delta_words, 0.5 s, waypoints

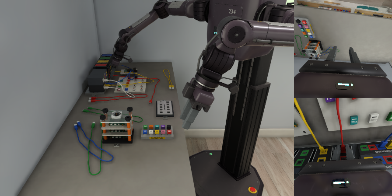R -259 591 1476, -38 92 2, -4 0 -100, 16. L 106 391 584, -38 93 0, 0 -1 -100, 40. Base. Camera 640, -1 47 88, 100 3 0

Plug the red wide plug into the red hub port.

R right 30 up 50 near 13 ccw 5 open 11 L right 0 tipaway 0 B500500500
